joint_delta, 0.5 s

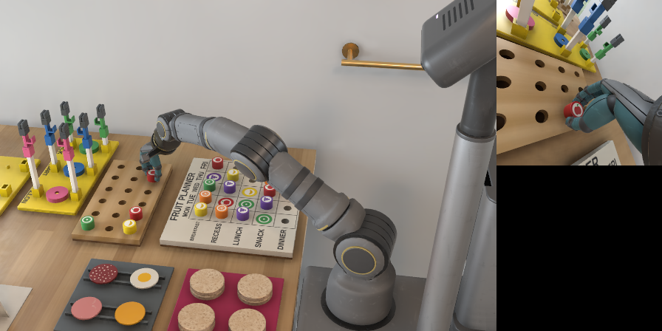R joints 12 52 -34 65 29 33 -2, 584 -334 42, 0 0 -100, 72 -69 0, 25, tips 13 20 104, 20 57 105, 6 58 105. Torso joints 506. Base. Camera 119 970 984, 14 -82 -56, -99 -16 -1

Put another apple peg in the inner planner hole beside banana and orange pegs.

R499372493619483502442484t502510498i499494499m499496499 B500500500
